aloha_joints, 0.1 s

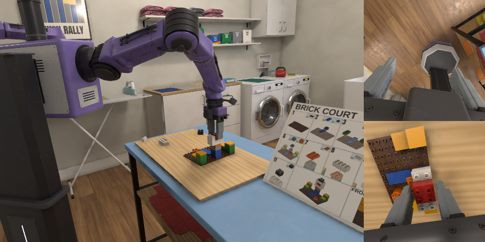R joints 47 115 100 111 78 66 20, 279 -571 121, 0 0 -100, -68 -74 0, 40. L joints 153 49 36 102 -23 -102 64, 478 293 387, 0 0 -100, 0 -100 0, 94. Torso joints 816. Camera -642 -679 444, 93 25 -27, 24 -97 -6
[2.667, 0.855, 0.632, 1.786, -0.403, -1.776, 1.124, 1.00, 0.827, 2.014, 1.739, 1.945, 1.368, 1.157, 0.350, 0.43, 0.816]

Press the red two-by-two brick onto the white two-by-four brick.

[2.668, 0.856, 0.631, 1.787, -0.403, -1.776, 1.124, 1.00, 0.827, 2.013, 1.738, 1.945, 1.367, 1.155, 0.352, 0.44, 0.816]
